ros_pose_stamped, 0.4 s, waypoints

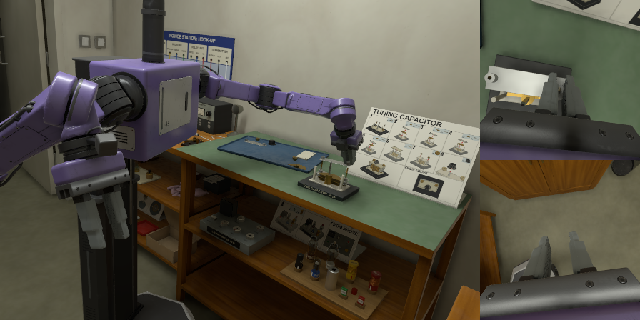R 303 -551 200, 39 -14 -91, -33 -95 1, 31. L 641 330 126, 24 44 -86, 92 -38 6, 13. Base. Camera 622 -971 511, -27 91 -32, 95 31 9
right_pose: {position: {x: 0.3028, y: -0.5514, z: 0.2002}, orientation: {x: 0.963, y: -0.161, z: 0.211, w: 0.039}}
right_gripper: {position: 0.0306}
left_pose: {position: {x: 0.6414, y: 0.3296, z: 0.1256}, orientation: {x: -0.797, y: -0.544, z: -0.232, w: 0.119}}
left_gripper: {position: 0.0128}
base: {forward: 0.0000, left: 0.0000, turn_left: 0.000}

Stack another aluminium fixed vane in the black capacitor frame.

right_pose: {position: {x: 0.3027, y: -0.5513, z: 0.2002}, orientation: {x: 0.963, y: -0.161, z: 0.211, w: 0.039}}
left_pose: {position: {x: 0.6417, y: 0.3294, z: 0.1137}, orientation: {x: -0.798, y: -0.544, z: -0.232, w: 0.118}}
left_gripper: {position: 0.0000}
base: {forward: 0.0001, left: 0.0000, turn_left: 0.000}
